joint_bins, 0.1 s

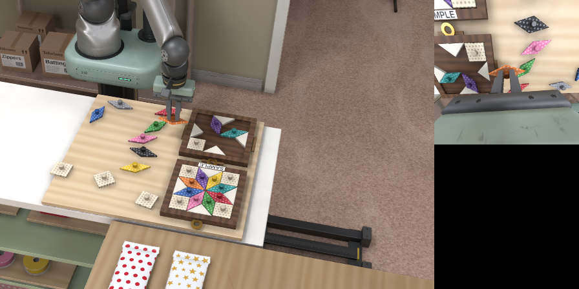R joints -40 25 6 110 -4 46 45, 377 333 94, 0 0 -100, 5 -100 0, 13. Torso joints 524. Camera 1719 621 1265, -73 -8 -68, -17 98 7

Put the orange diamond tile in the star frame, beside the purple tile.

119 132 126 121 130 130 148 0 128
